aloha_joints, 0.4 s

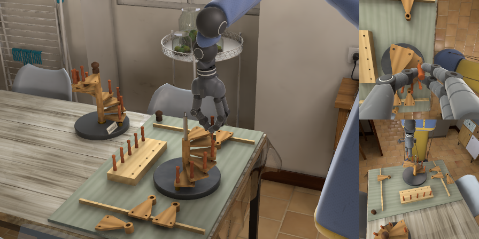R joints 118 26 -116 119 -69 18 -12, 632 -80 974, -5 -4 -100, -98 -21 6, 1, tips 0 -12 176, 15 14 178, -15 8 177. Torso joints 651. Base. Camera -166 1087 1735, 55 -69 -46, -79 -61 -3
[2.061, 0.458, -2.033, 2.083, -1.201, 0.315, -0.216, 0.01, 0.000, -0.012, 0.176, 0.015, 0.014, 0.178, -0.015, 0.008, 0.177, 0.651, 0.000, 0.000, 0.000]

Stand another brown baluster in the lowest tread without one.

[2.081, 0.438, -2.057, 2.093, -1.194, 0.309, -0.478, 0.00, 0.000, -0.008, 0.175, 0.015, 0.010, 0.176, -0.015, 0.009, 0.177, 0.650, 0.000, 0.000, 0.000]
